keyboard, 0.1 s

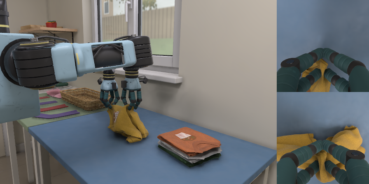R -28 272 974, 0 100 0, 63 0 -78, 0, tips 18 -5 131, 19 5 132, -19 9 130, -19 -9 130. L -145 300 1093, 0 100 0, 72 0 70, 0, tips 19 5 131, 19 -4 132, -19 -8 130, -19 9 130. Base. Camera 392, 0 21 98, 100 -1 0

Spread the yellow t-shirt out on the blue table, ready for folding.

R> a4 f6 w4 L> a5 f4 w4
